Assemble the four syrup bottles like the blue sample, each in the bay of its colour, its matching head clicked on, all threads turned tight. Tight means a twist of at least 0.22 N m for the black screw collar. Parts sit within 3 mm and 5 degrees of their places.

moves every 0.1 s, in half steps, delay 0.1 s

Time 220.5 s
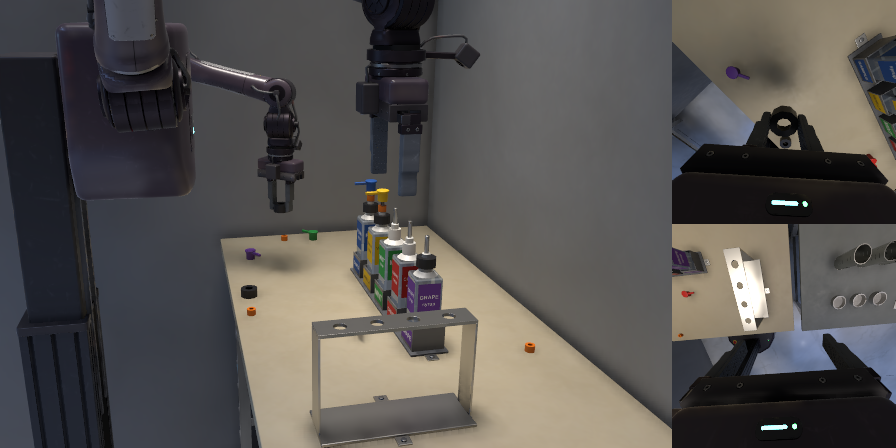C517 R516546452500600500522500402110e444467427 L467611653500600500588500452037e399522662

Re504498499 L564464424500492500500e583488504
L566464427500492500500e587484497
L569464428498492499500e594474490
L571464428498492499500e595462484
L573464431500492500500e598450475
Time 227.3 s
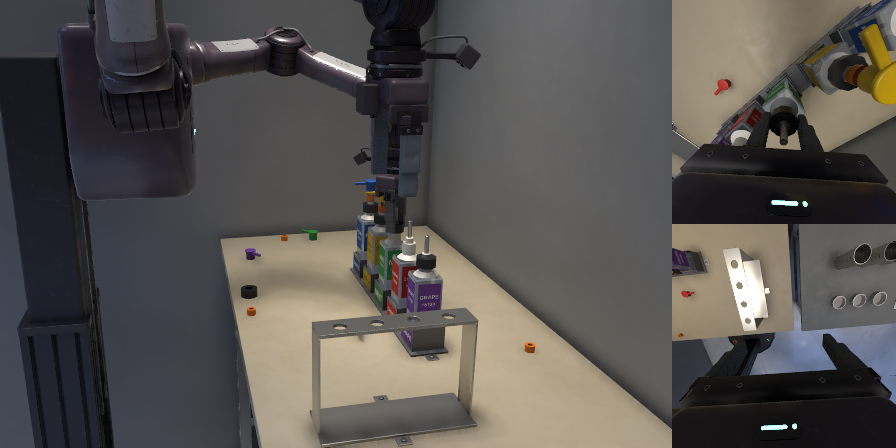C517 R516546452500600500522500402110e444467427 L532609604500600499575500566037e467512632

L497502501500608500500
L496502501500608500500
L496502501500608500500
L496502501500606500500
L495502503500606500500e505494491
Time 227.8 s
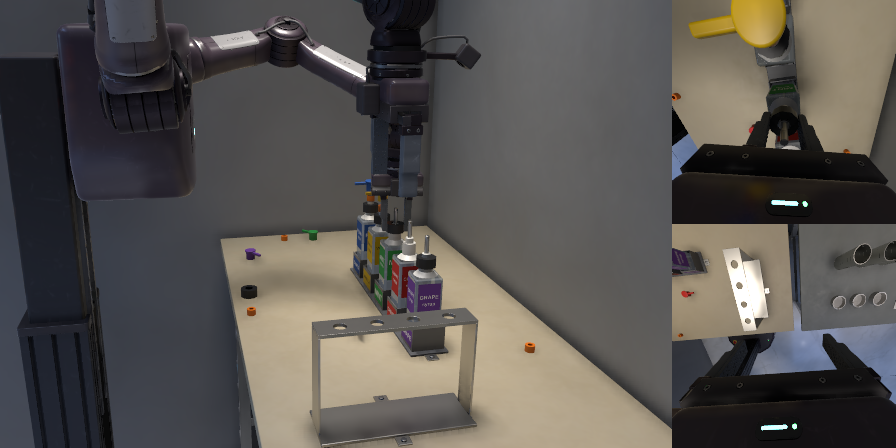C517 R516546452500600500522500402110e444467427 L532609604500600499596500471037e468507629

L495502503500608500500e503504497
L495502503500608500500e506506494
L495502503500606500500e506506494
L495502503500606500500e503504497
L494502504500606500500e503504497
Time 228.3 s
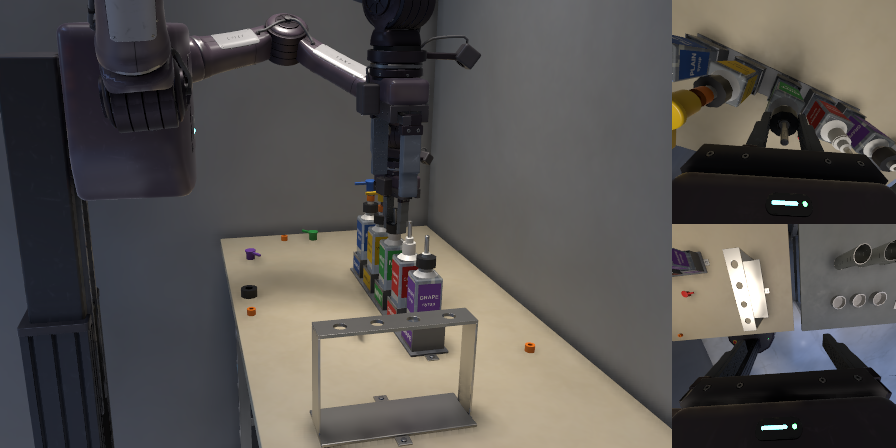C517 R516546452500600500522500402110e444467427 L531610604499600500535500406037e469507629

L496502505500608500500e503506497
L496502505500608500500
L496502505500606500500e504502495
L497502503502606501500e502512501
L497502503502608501500
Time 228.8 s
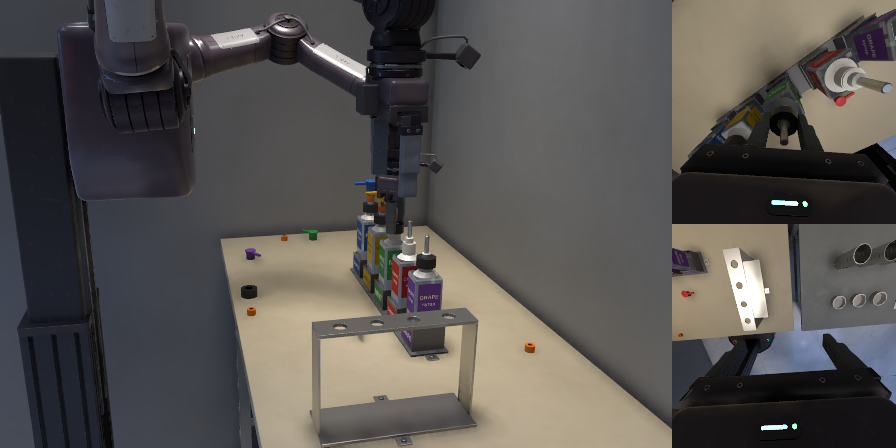C517 R516546452500600500522500402110e444467427 L531610604500600500439500421037e468508629

L496502505500608500500e503504497
L497502503501606498500
L499502504501606498500e503504497
L499502504500606500500
L499502504500600500500
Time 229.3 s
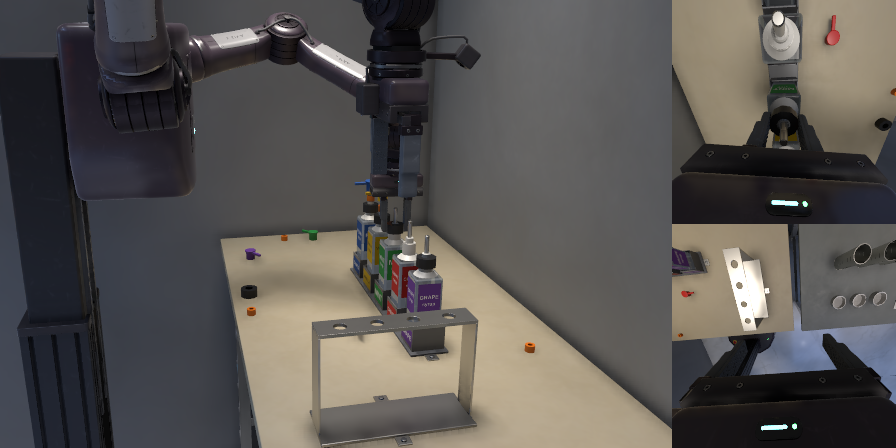C517 R516546452500600500522500402110e444467427 L532610604500600500402500520037e468506629

L497502501501562498500
L497502501503522499500
hold
hold
L497502503500498500510
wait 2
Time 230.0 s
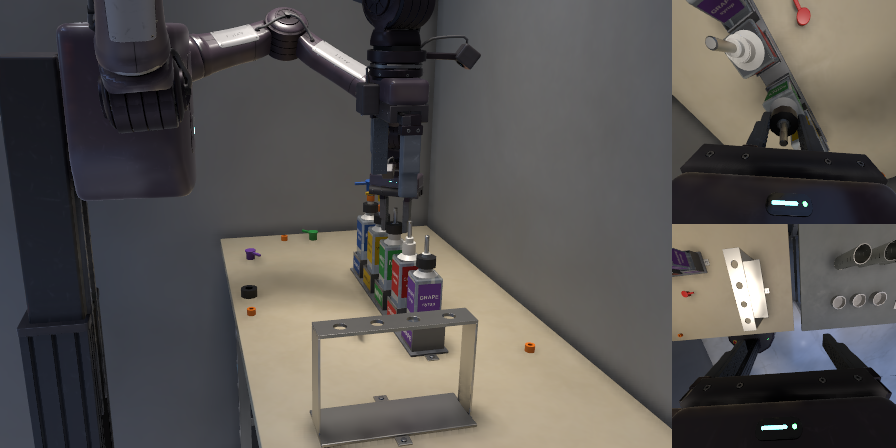C517 R516546452500600500522500402110e444467427 L532610604500600501407500538037e469504628

hold
hold
hold
L497498501500492500500
L497498501500456500500
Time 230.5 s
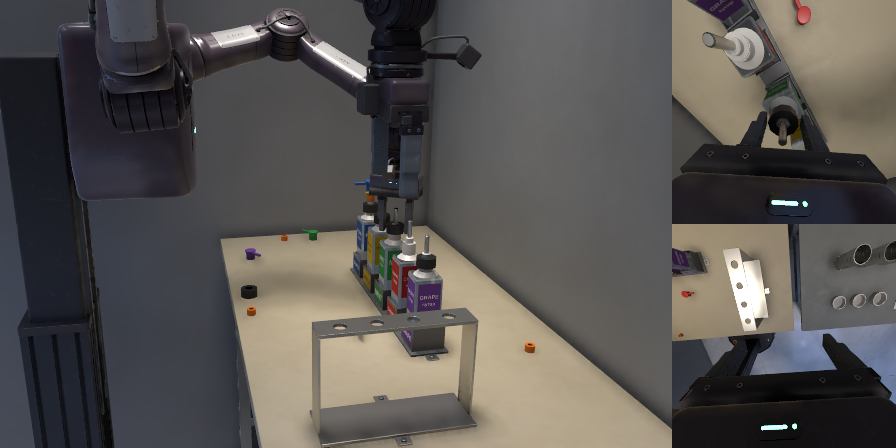C517 R516546452500600500522500402110e444467427 L532610605500600501405500531047e469505628

L497498501500418500500
L497498501500400500500
L497498501500396500500
L496500501500396500500
L496500501501396498500
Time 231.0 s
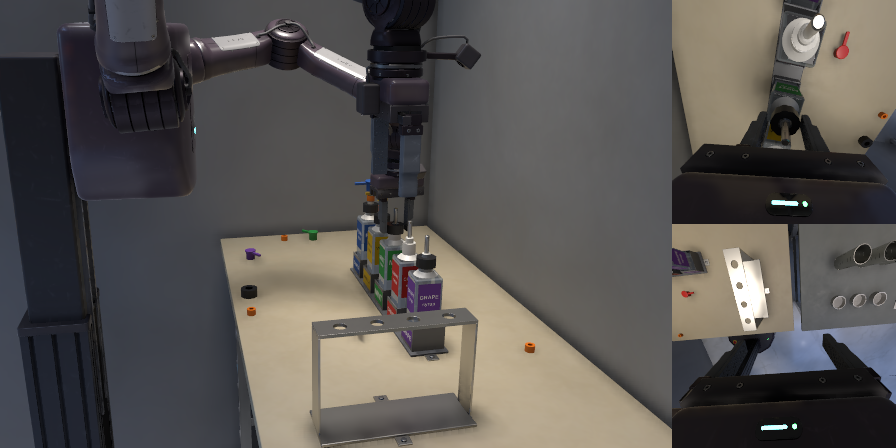C517 R516546452500600500522500402110e444467427 L532610604499600501420500441047e468511630

L496498501501398498500
L496498501500398500500
L497498501500396500500e503512499
L498500499500396500500e503502497
L498498499500396500500e503502497
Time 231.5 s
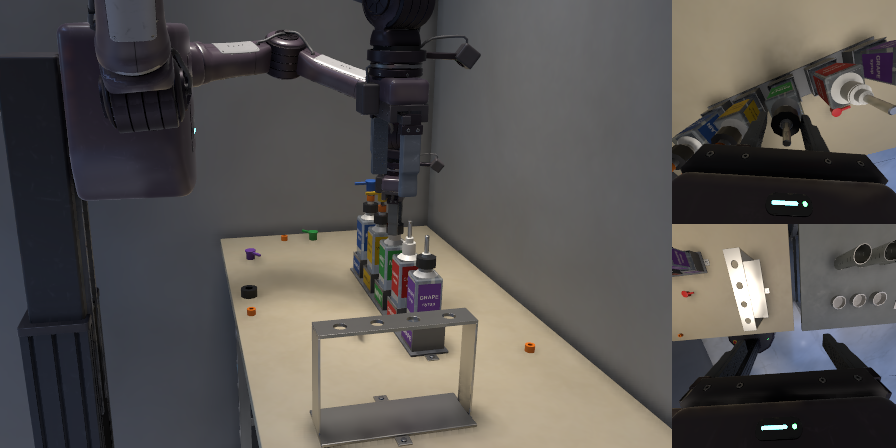C517 R516546452500600500522500402110e444467427 L531610604499600500505500400047e468515632

L497498501500396500500e504502495
L497498501500398500500e504496495
L496500499500398500500
L496500499500396500500e504504495
L496500501500396500500
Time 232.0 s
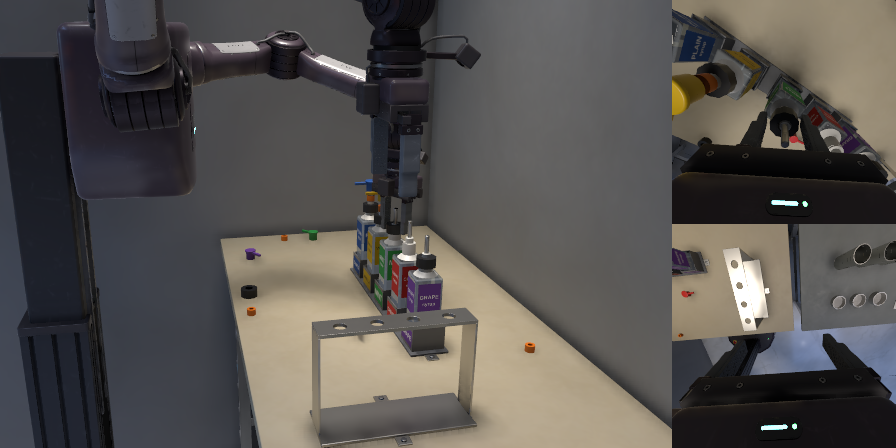C517 R516546452500600500522500402110e444467427 L531610604499600500586501449047e468516632

L497496501501398498500e501498498
L497498503500396500500
L497498501500396500500e504496495
L496500501500396500500e504496495
L498498499500398500500e503500497
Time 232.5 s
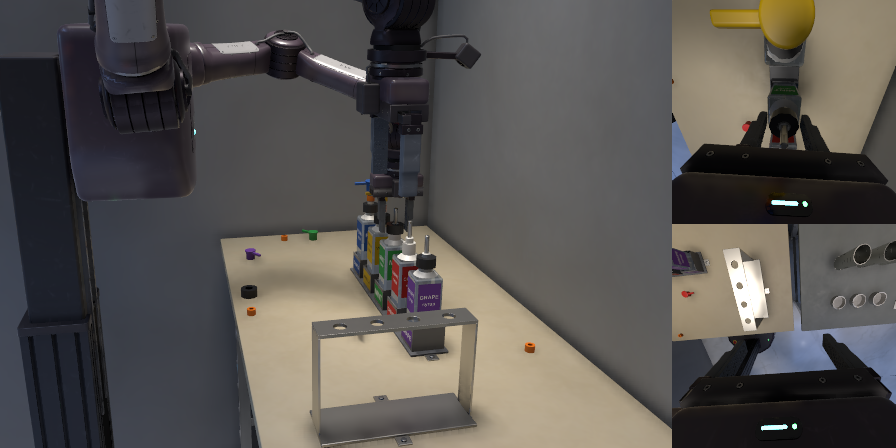C517 R516546452500600500522500402110e444467427 L531610604500600500594500534047e467515633

L497498501500396500500e504502495
L498498499500396500500e504498495
L496500499500396500500
L496498501500396500500e503504497
L497498503500404500500
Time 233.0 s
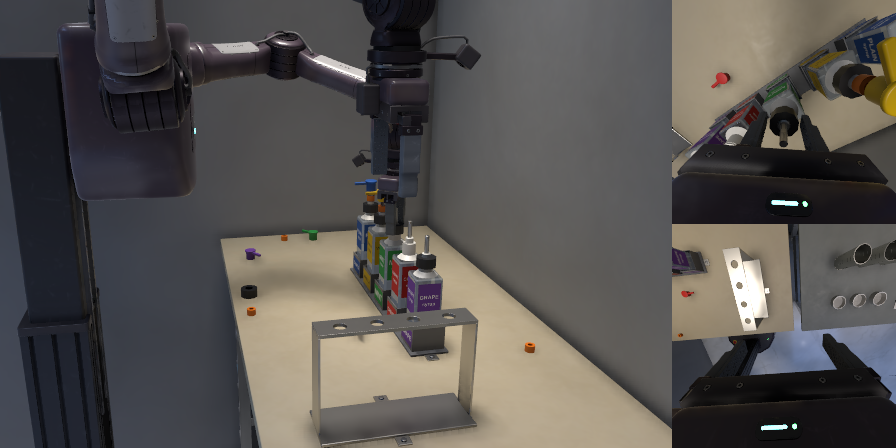C517 R516546452500600500522500402110e444467427 L531610604500600500514500599047e467516633

L497498501500440500500
hold
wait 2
L497498501500500500484
hold
hold
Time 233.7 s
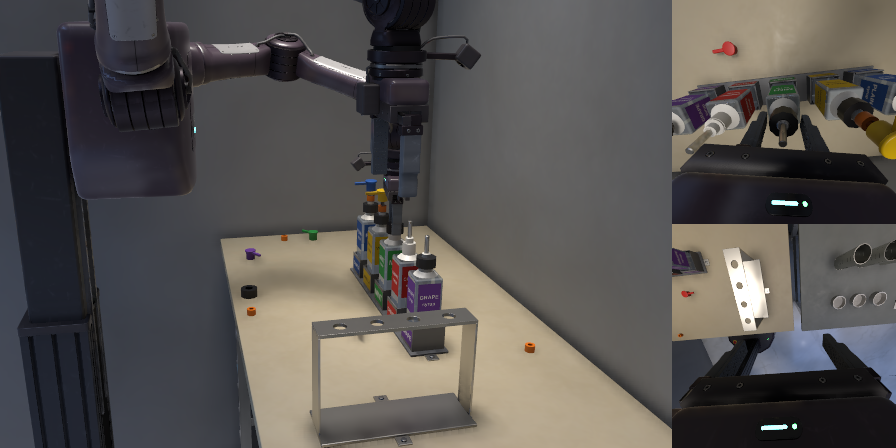C517 R516546452500600500522500402110e444467427 L531610604500600500497500600046e467517633

hold
hold
hold
L497500501498524499500
L497500501498566499490e505484491
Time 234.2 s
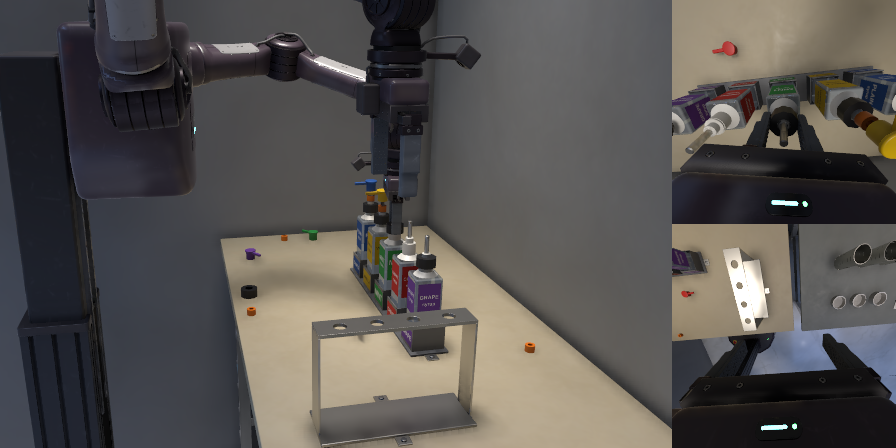C517 R516546452500600500522500402110e444467427 L531610604500600500511500599037e467517633

L497500501498596499500
L497500501500606500500
L496500499500606500500
L496500501500604500500e507476485
L496500501498604499500
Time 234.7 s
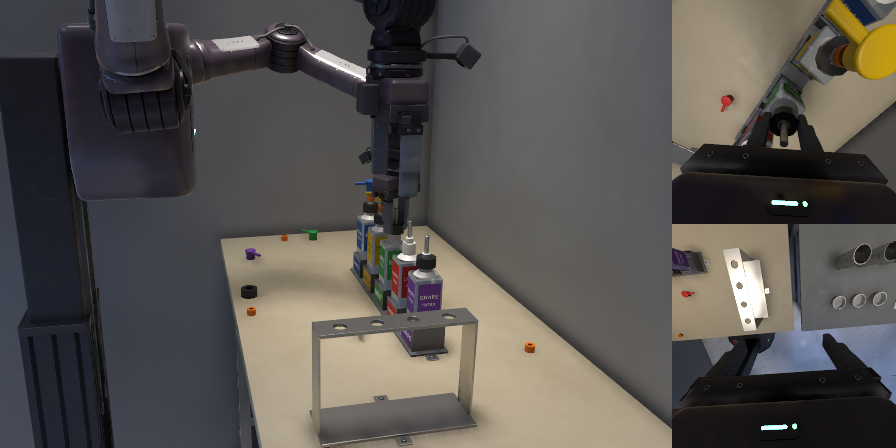C517 R516546452500600500522500402110e444467427 L531610604500600500589500546037e468510630

L496500501498606499500
L496500501500606500500e508496488
L497500501499606502500e506508494
L497500501499606502500
L496502501500606500500e504500493
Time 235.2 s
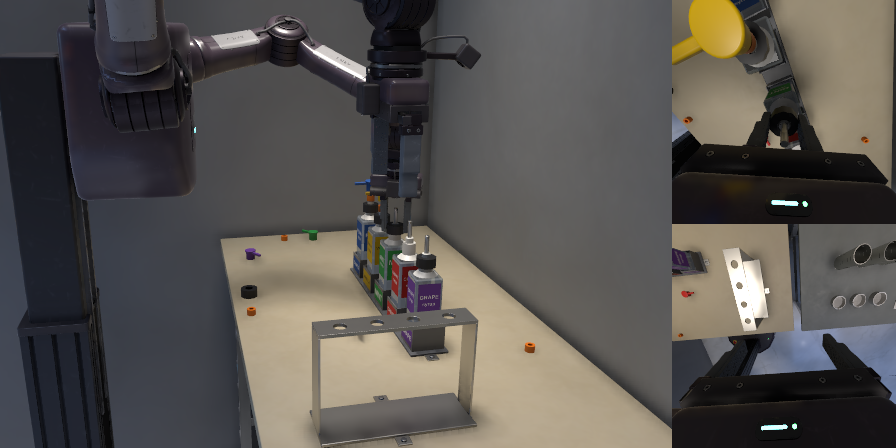C517 R516546452500600500522500402110e444467427 L532610604500600500586500449037e469507629

L495502503500604500500e503506497
L495502503499604502500
L497502503499606502500e507504492
L495502503500606500500e505512497
L495502503502606501500e506508494
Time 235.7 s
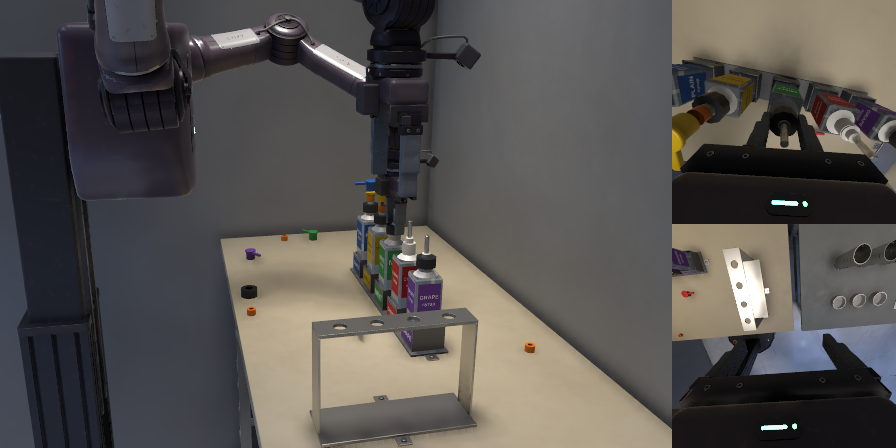C517 R516546452500600500522500402110e444467427 L532610604500600500514500401037e468508629

L497502503502606501500e507506492
L497502503500604500500e504502495
L497502503500604500500e504502495
L497502503502606501500e504504495
L497502503502606501500e503506497
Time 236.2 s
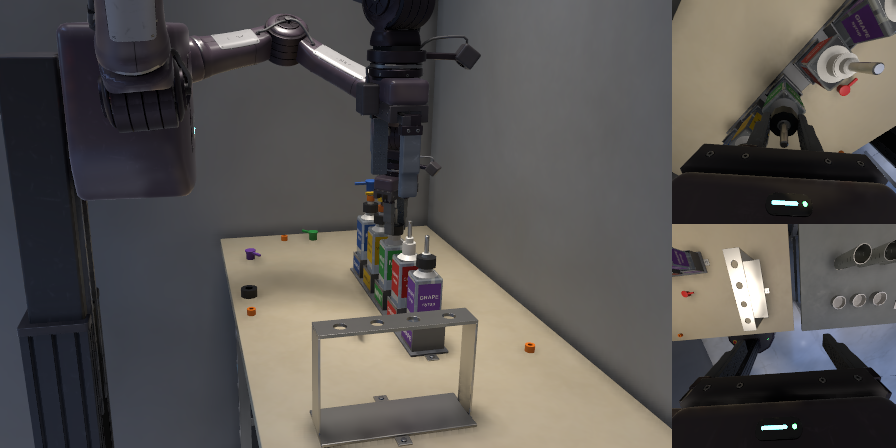C517 R516546452500600500522500402110e444467427 L531610604500600500418500443037e469508629

L497502503500606500500e504502495
L497502503501606498500
L497502503501606498500
L497502503500606500500
L497502501502582501500
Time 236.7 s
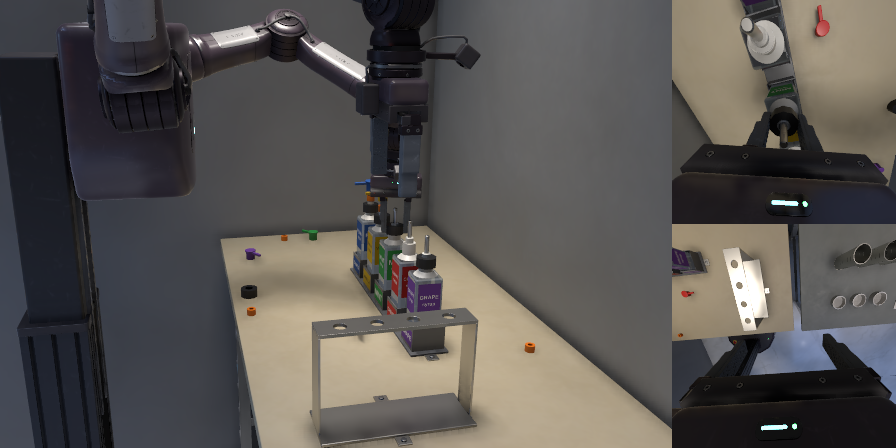C517 R516546452500600500522500402110e444467427 L531610604500600500404500530037e469504627

L497502501501538498500
L497502503
hold
L497502503500500500500
hold
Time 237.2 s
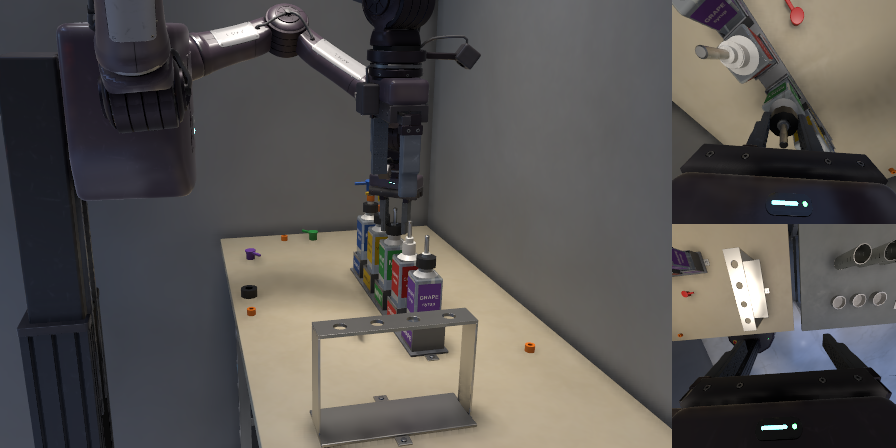C517 R516546452500600500522500402110e444467427 L531610604500600500411500546037e469503626

hold
L497502501500498500510
hold
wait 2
L499500502501500498500
hold
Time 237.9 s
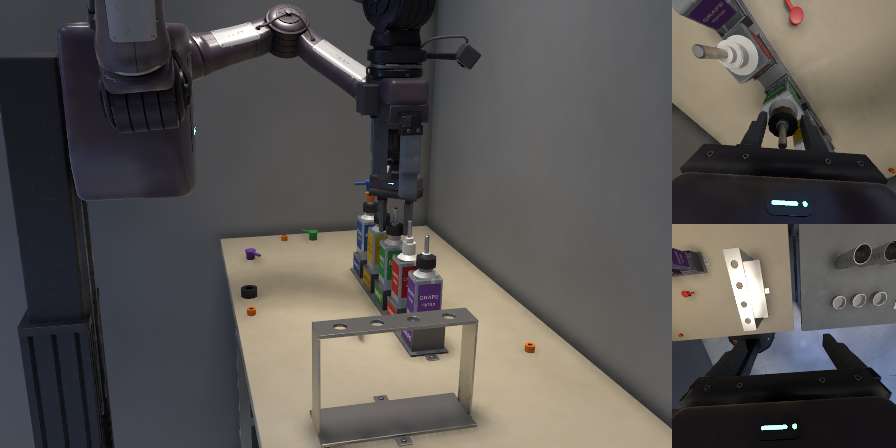C517 R516546452500600500522500402110e444467427 L531611604500600500411500545047e469503626

L497498501500476500500
L497498501500434500500
L497498501500406500500
L496500501500398500500
L497500503500398500500
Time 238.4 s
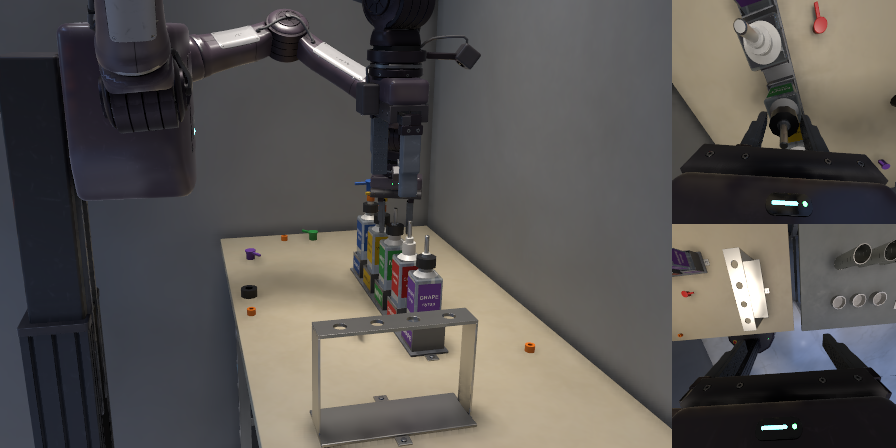C517 R516546452500600500522500402110e444467427 L531611604500600501400500495047e469507629

L497498501500398500500
L496498501500398500500
L496498501501398498500
L497498501501398498500
L497500501500398500500
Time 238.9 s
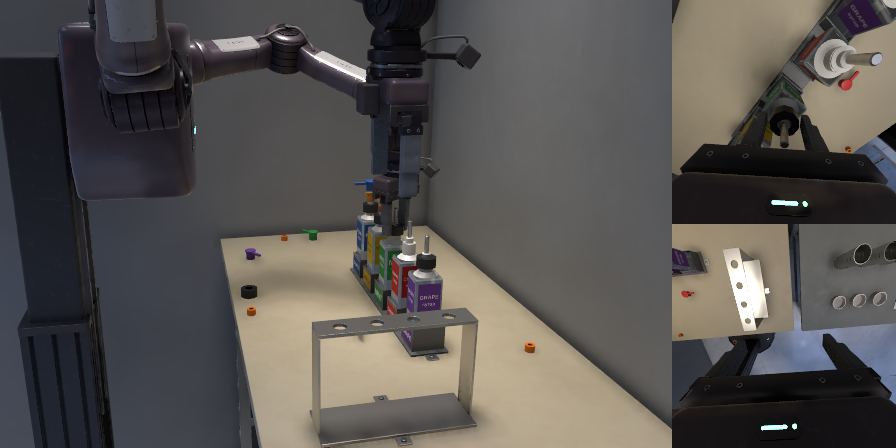C517 R516546452500600500522500402110e444467427 L531611604500600500456500410047e468514632

L497500501500396500500e503512499
L497498501500398500500e503504497
L498498499500398500500e504496495
L496500499500398500500
L498498499500398500500e503504497
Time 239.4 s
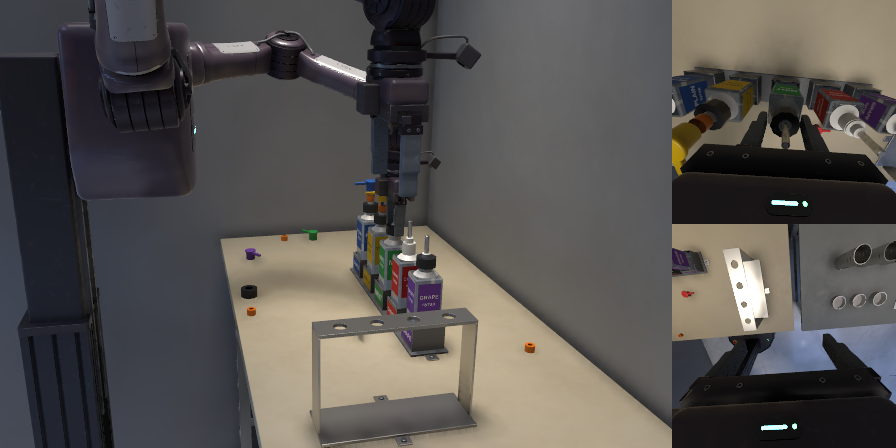C517 R516546452500600500522500402110e444467427 L531611604499600500550500413047e468516632

L497498501500396500500e503500497
L497498501500396500500e504498495
L496500501500398500500
L497498501500398500500e504502495
L497498501500398500500e504498495
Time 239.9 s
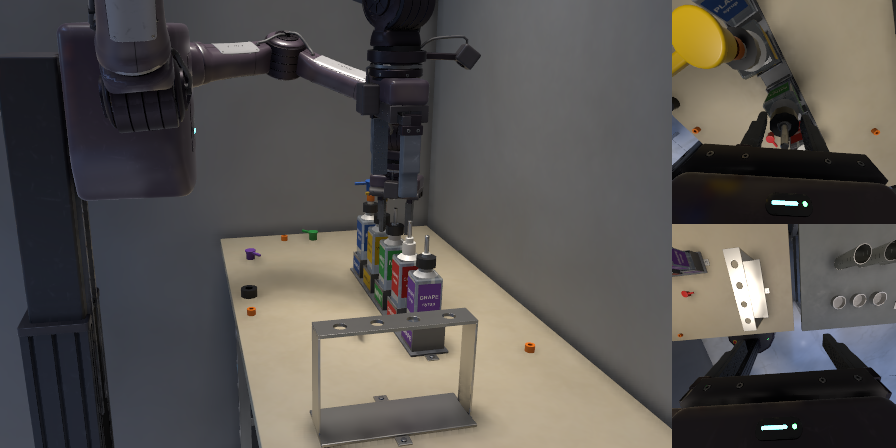C517 R516546452500600500522500402110e444467427 L531611604499600500600501494047e468516632

L497498501500398500500e504500495
L496500501500396500500e503502497
L497498501500396500500e504500495
L497498501500398500500
L497498501500398500500e504500495
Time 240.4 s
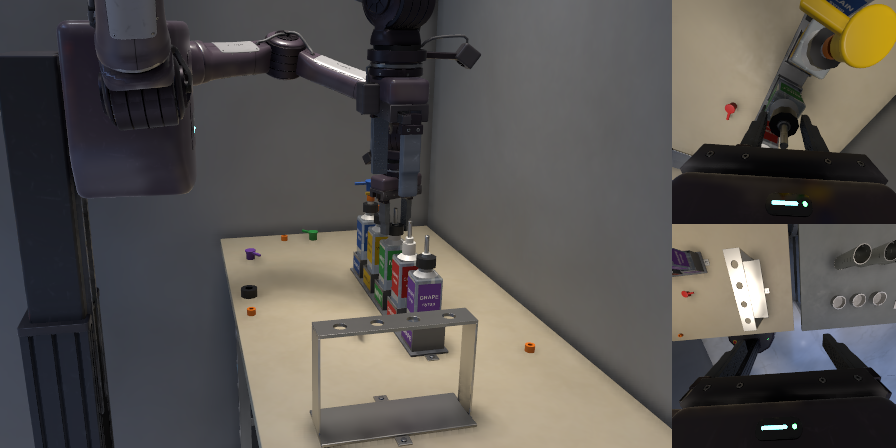C517 R516546452500600500522500402110e444467427 L531611604500600500569500573047e467517633

L497498503500396500500
L497498501501420498500e501498496
Re506502508 L496500501500462500500
hold
L497498501
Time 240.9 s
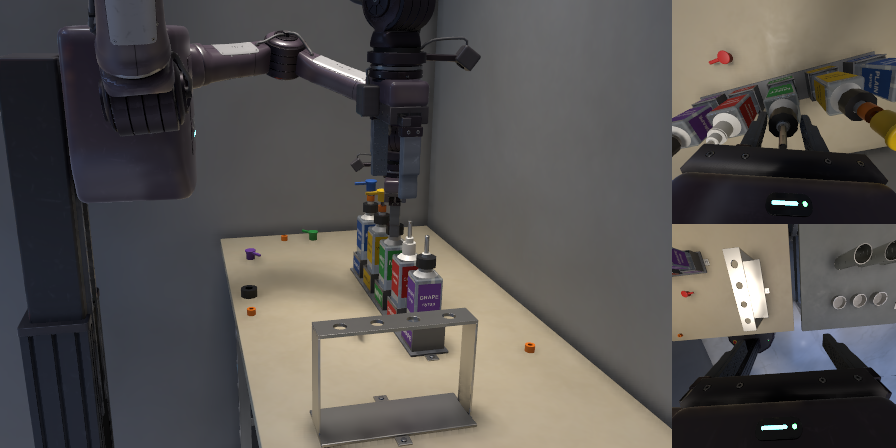C517 R516545452500600500522500402110e444466427 L532610604500600500510500600047e467515632

hold
hold
L497498501500500500484
hold
hold
hold
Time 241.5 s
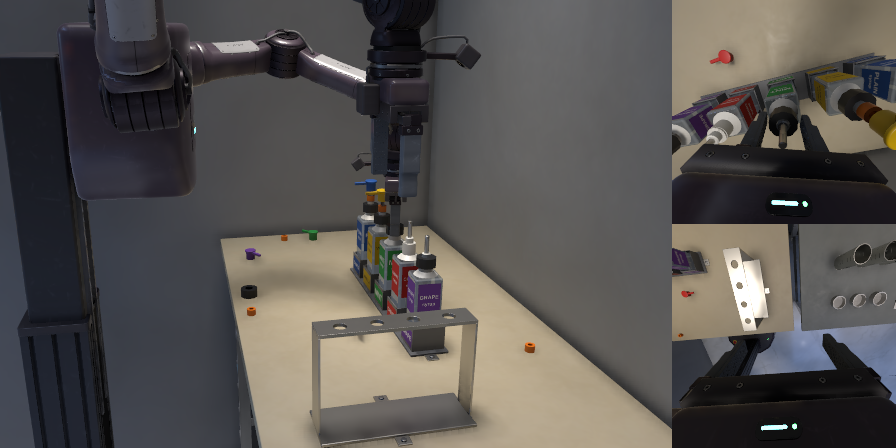C517 R516546452500600500522500402110e444467427 L531610604500600500510500600038e467515632

hold
hold
L497498501500508500500
L497500501500544500500
L497500501501582498490
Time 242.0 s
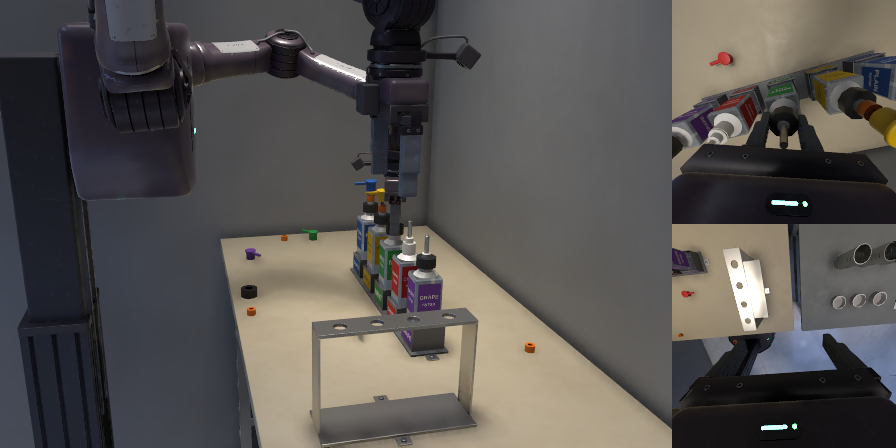C517 R516546452500600500522500402110e444467427 L532611604500600500533500595038e468514632

L496500501499600497500
L497500501500602500500
L497500501500604500500
L497500501500604500500e507476483
L496500501500604500500
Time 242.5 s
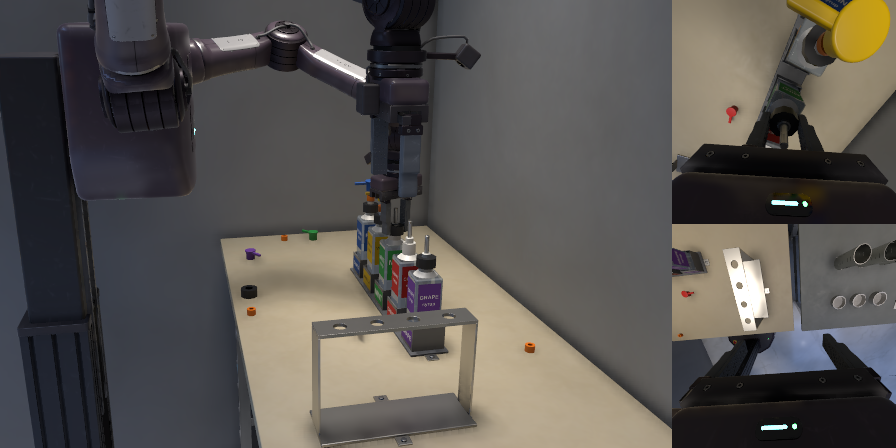C517 R516546452500600500522500402110e444467427 L532611604500600500594500535038e468509630

L496500501500604500500e505494491
L497500503499604502500e503506497
L497500503499602502500e506512496
L496500501500602500500
L496500501500604500500e504502495
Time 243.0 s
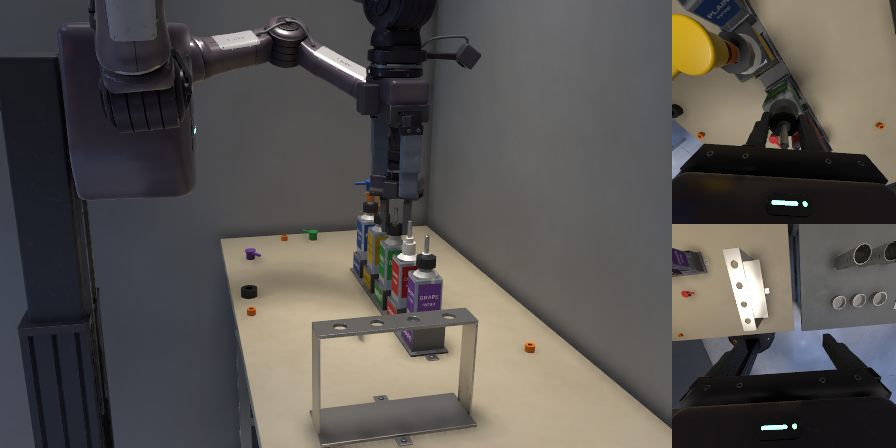C517 R516546452500600500522500402110e444467427 L531611604500600500575500434038e469508629

L495500503500604500500
L497500503500602500500e507504492
L497500503502604501500e506508494
L497500503502604501500e506508494
L497500503500604500500e507506492
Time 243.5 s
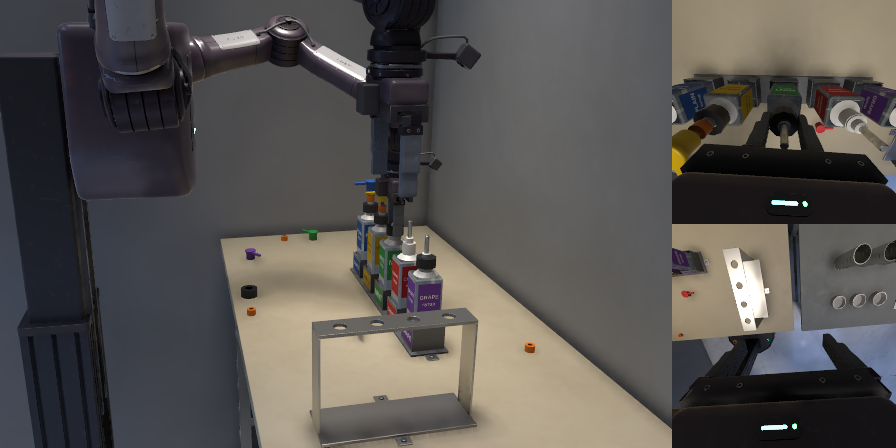C517 R516546452500600500522500402110e444466427 L531611604500600500486500401038e469508629

L497502503500604500500e504504495
L497502503502604501500e504500493
L497502503502602501500e504502495
L497502503500602500500e504502495
L497502503500604500500e504502495
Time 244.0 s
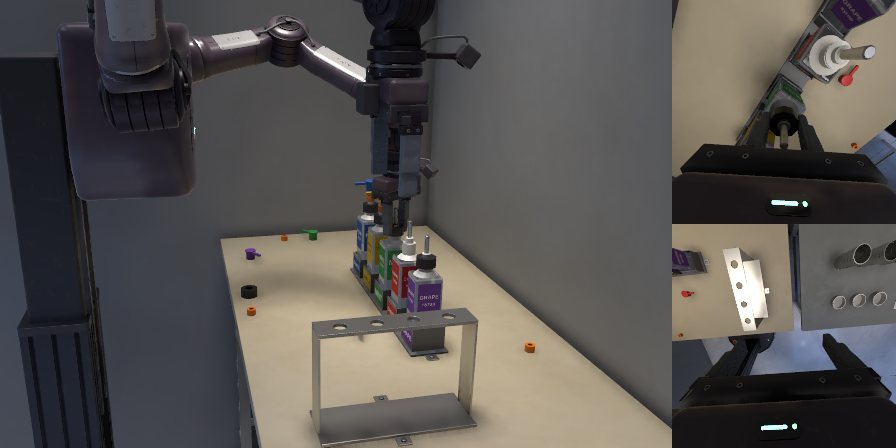C517 R516546452500600500522500402110e444467427 L531611604500600500415500448038e469508629

L497502501501604498500
L497502501501604498500
L497502501500604500500
L497502501500596500500
L497502501501560498500
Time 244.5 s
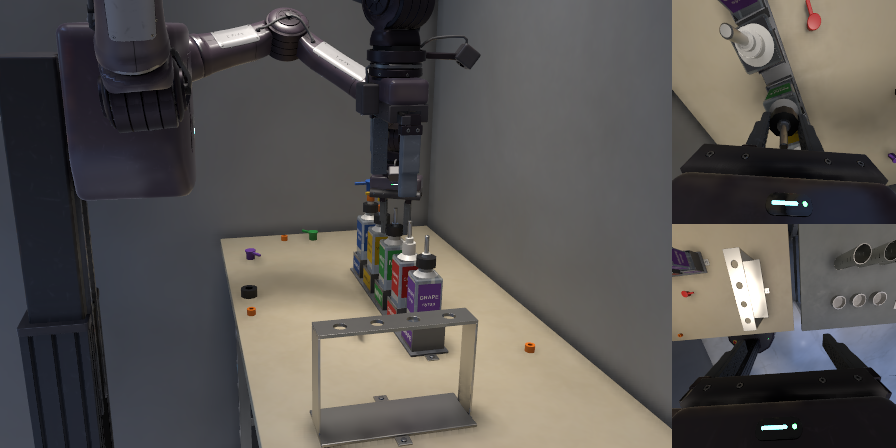C517 R516546452500600500522500402110e444467427 L531611604500600500411500545038e469503626

L497502501501522498500
hold
hold
L497502503500500500510
hold
hold
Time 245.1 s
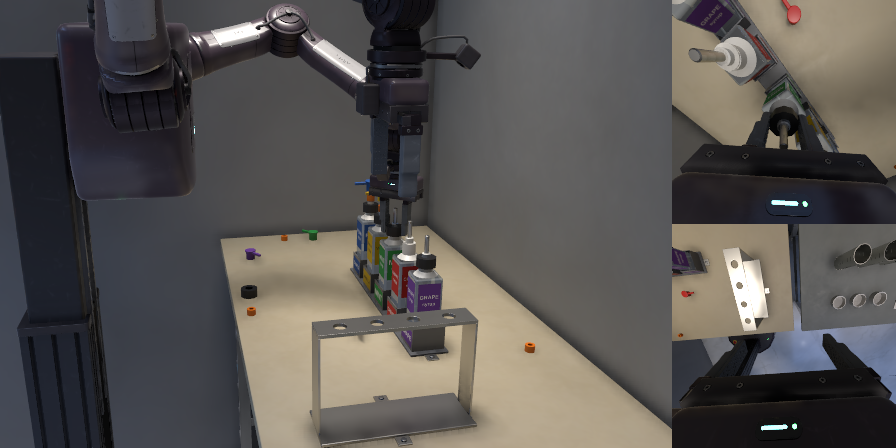C517 R516546452500600500522500402110e444467427 L531611604500600500413500549038e469503626

hold
hold
L497500501
L498498499501474498500
L498496499501432498500
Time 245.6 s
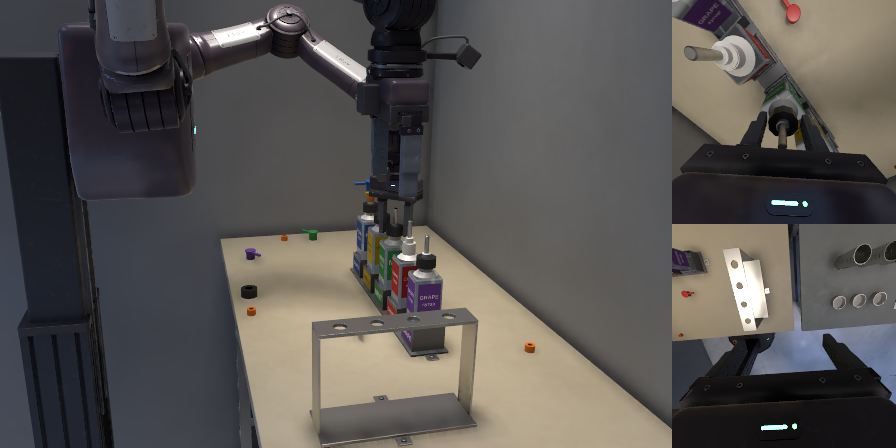C517 R516546452500600500522500402110e444467427 L531612604500600500409500542048e469503626

L497498501500406500500
L497500501500398500500
L497500501500396500500
L497498501500394500500
L496498501500396500500
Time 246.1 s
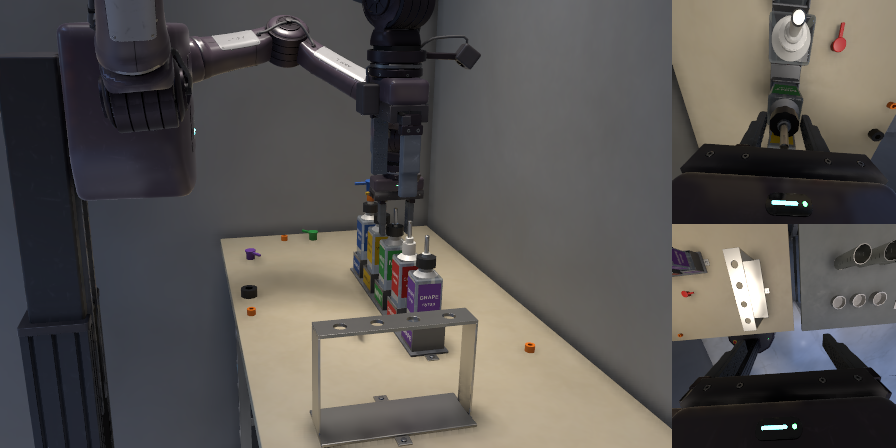C517 R516546452500600500522500402110e444467427 L532611604499600501413500451048e469510630

L496498501500396500500
L497498501501396498500
L497500501501396498500
L497500501500396500500e503514499
L497498501500396500500e503502497
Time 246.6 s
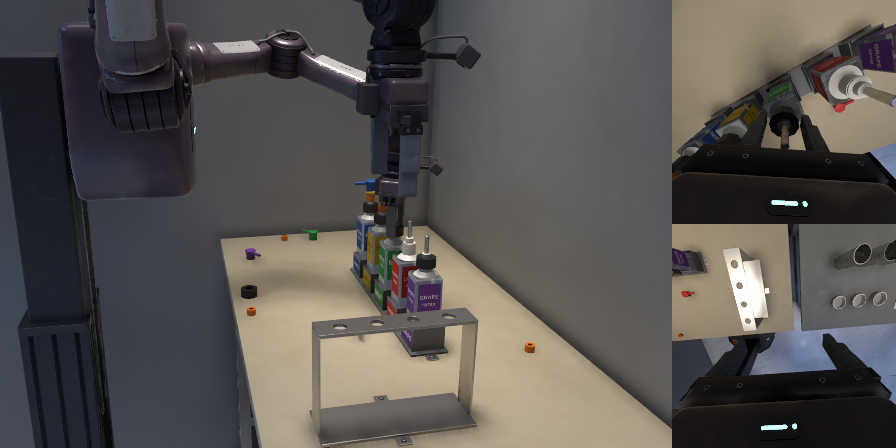C517 R516546452500600500522500402110e444467427 L531611604500600500484500401048e468516632

L498498499500396500500e503502497
L496498499500396500500e504502495
L496498501500394500500e504500495
L497498501500396500500e504502495
L497500501500396500500e504504495
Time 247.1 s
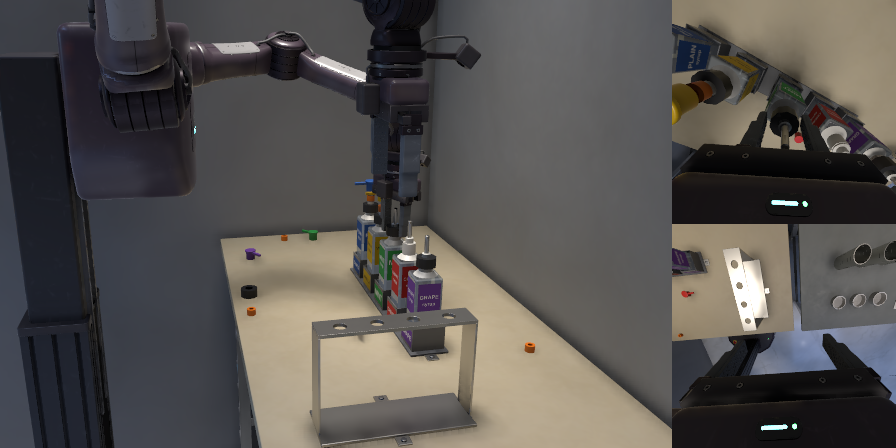C517 R516546452500600500522500402110e444466427 L531611604499600500581501441048e468516632

L497498501500396500500e500504500
L497498501501396498500e501500498
L497500501500396500500
L497498501500396500500e503498497
L496500501500394500500
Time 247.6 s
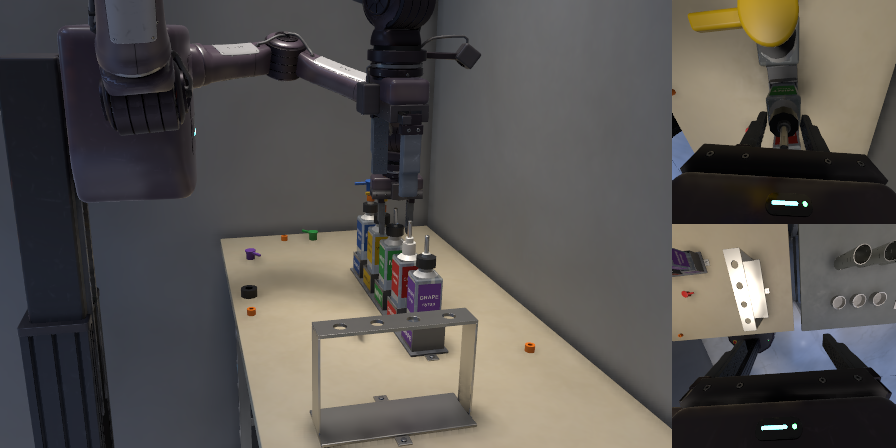C517 R516546452500600500522500402110e444467428 L532611604500600499597500526048e467516632

L498496499500394500500e503498497
L496500501500396500500
L499498502500396500500e503498497
L497500503500396500500e503500497
L497496501500420500500e504498495
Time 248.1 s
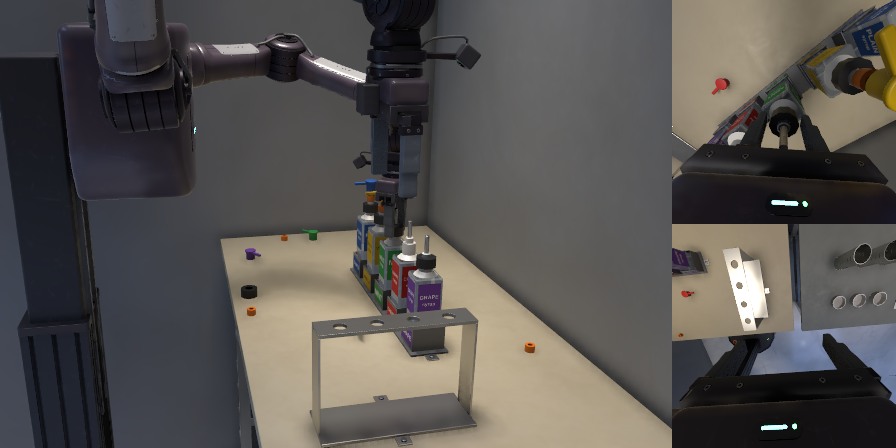C517 R516546452500600500522500402110e444467427 L531611604500600500531500595048e467517633

L496500501500462500500
hold
hold
L497498501500500500480
hold
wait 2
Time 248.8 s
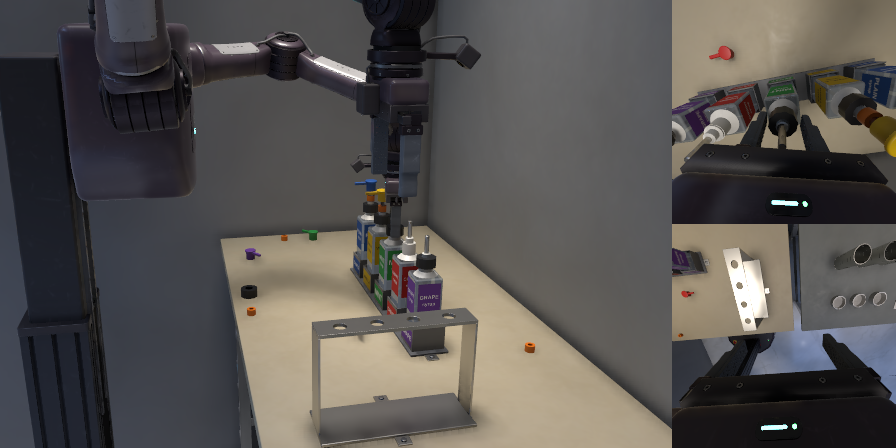C517 R516546452500600500522500402110e444467427 L531611604500600500504500600047e467516632

hold
hold
L498500499498506499500
L498500499498542499500
L496500499500580500500
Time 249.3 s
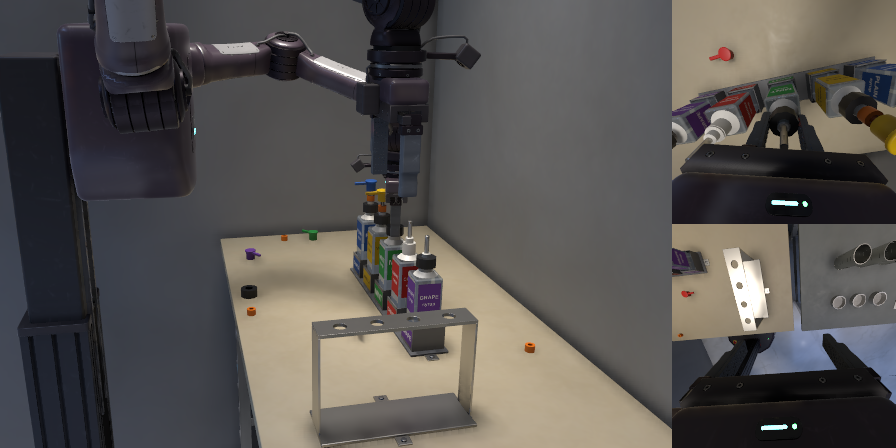C517 R516546452500600500522500402110e444467427 L532611604500600500526500597038e468516632

L496500499500596500500e506478489
L497500501498600499500
L497500501497600501500
L496500501500600500500
L496500501500600500500
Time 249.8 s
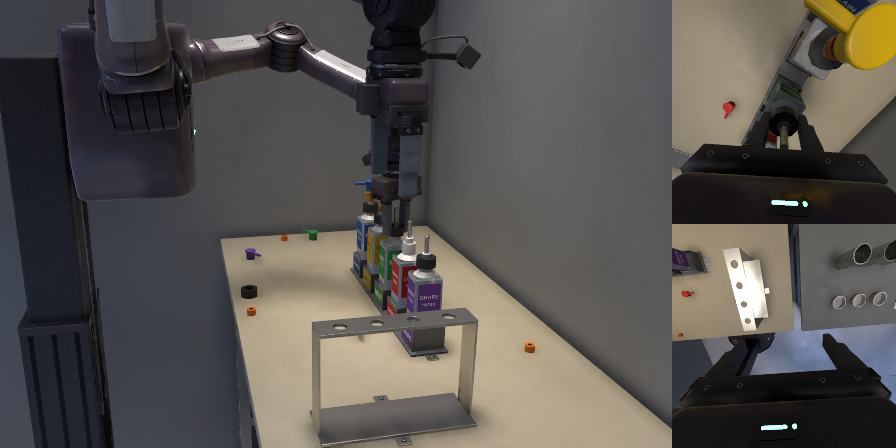C517 R516546452500600500522500402110e444467427 L532611604501600500590500544038e468510630

L495500503499598502500
L495500503499600502500e507500490
L495500503499600502500
L495500503499600502500e506506494
L496500501500600500500
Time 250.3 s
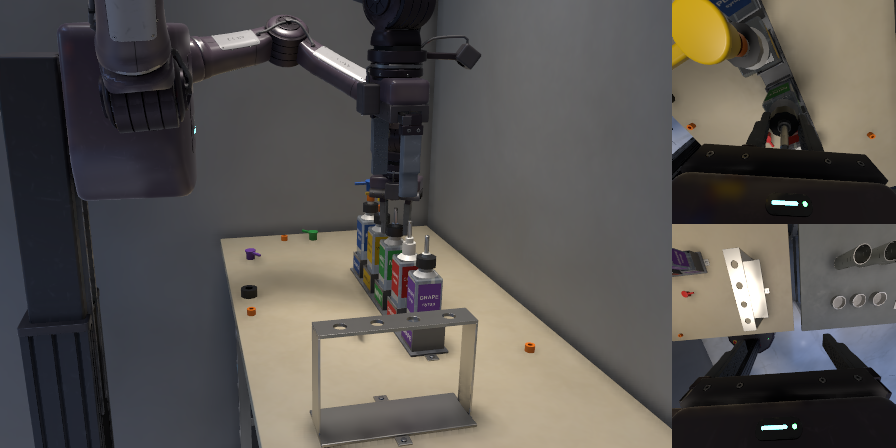C517 R516546452500600500522500402110e444467427 L532611604500600499588500452038e469508629

L495500503500598500500e507504492
L497500501502600501500e507508492
L497500503502600501500
L497502503502600501500e504504495
L497502503502600501500
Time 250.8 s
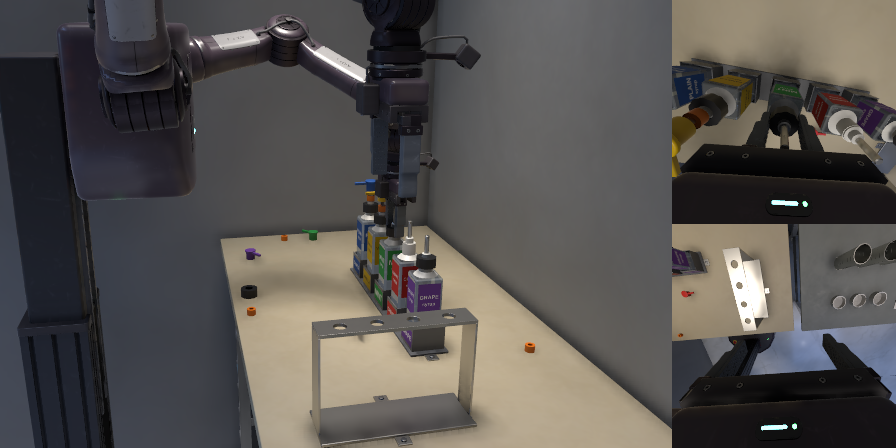C517 R516546452500600500522500402110e444467427 L531612604499600500504500400038e469508629

L497502503502598501500e507506492
L497502503502600501500e503508497
L497502503500598500500
L497502503501586498500e504500495
L497502501503570499500e503508499
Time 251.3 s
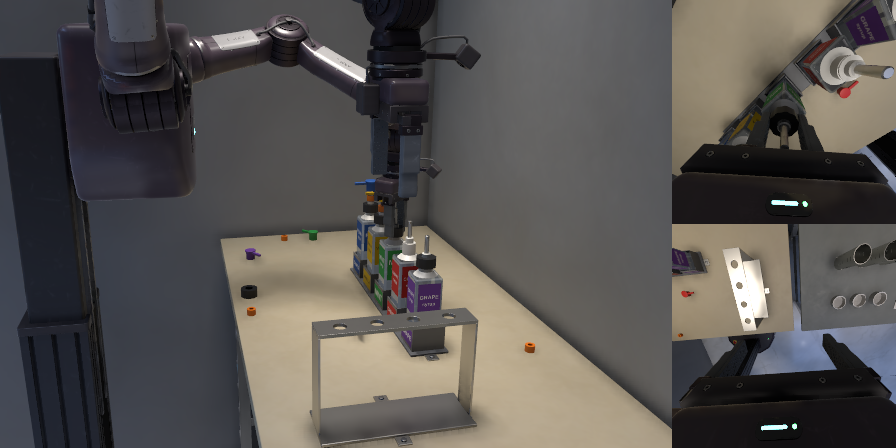C517 R516546452500600500522500402110e444467427 L531612604500600500427500432039e469508629

L497502501500556500500
L497502501500540500500
L497500501500522500500
hold
hold
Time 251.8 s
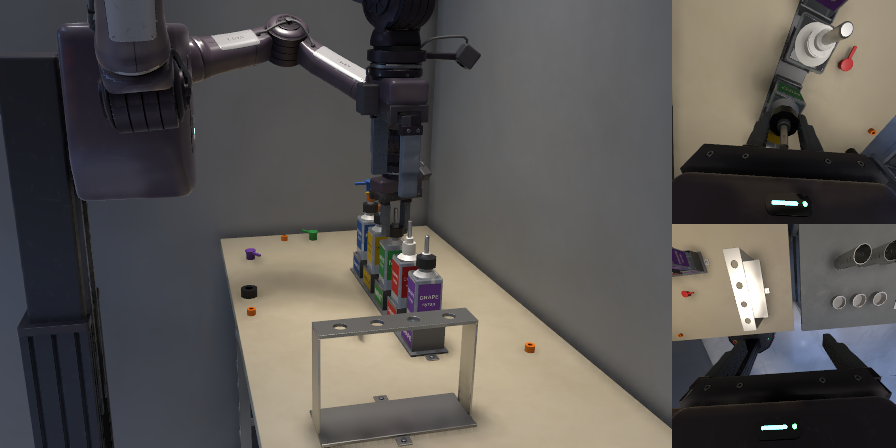C517 R516546452500600500522500402110e444467427 L531612604500600500413500451037e469508629

L497500501500504500518
hold
hold
hold
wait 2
L497496501
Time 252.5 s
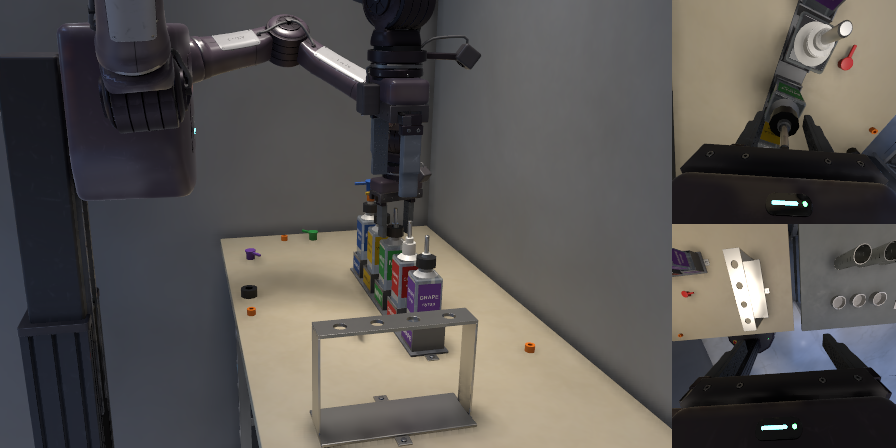C517 R516546452500600500522500402110e444467427 L531612604500600500412500452055e469508628

L497480501
L496462501
L491436501500496500500
L480420502500488500500
L455436509500480500500
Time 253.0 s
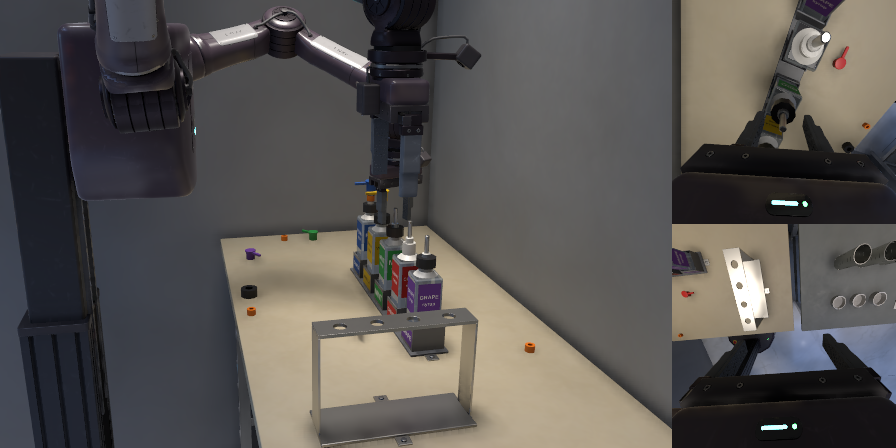C517 R516546452500600500522500402110e444467427 L530599604500600501414500449055e466501631

L427466512500472500500
L407496514500466500500
L400518516500462500500
L398530516499462502500
L399536514499462502500e443520547
